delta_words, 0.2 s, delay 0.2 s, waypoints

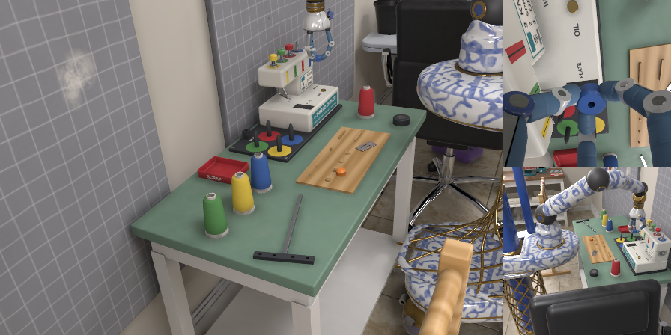R 172 489 1570, -1 100 -1, 37 -1 -93, 19, tips 0 -15 145, 18 10 146, -16 9 145. Base. Camera 1470, -5 50 87, 100 10 0

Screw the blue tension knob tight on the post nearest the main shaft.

R left 15 up 26 away 44 ccw 9 close 15t500520489i474483482m527488483 B500500500
